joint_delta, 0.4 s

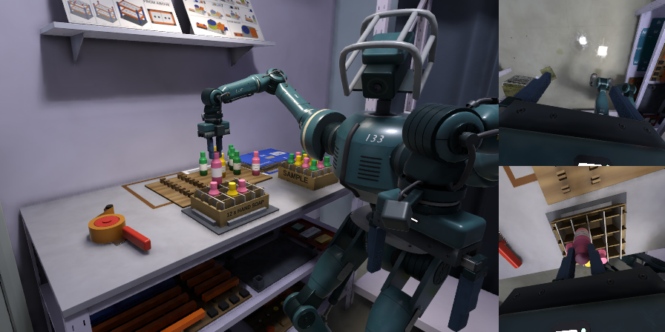R joints -9 125 7 103 -55 79 -90, 385 -415 219, -2 2 -100, -97 -25 1, 24. L joints -24 122 29 95 119 -88 19, 426 406 239, 0 0 -100, 0 -100 0, 110. Torso joints 324. Base. Camera 774 610 512, -44 -85 -29, -89 46 0

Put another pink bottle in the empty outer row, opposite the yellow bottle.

R498496490517481479512496 B500500500
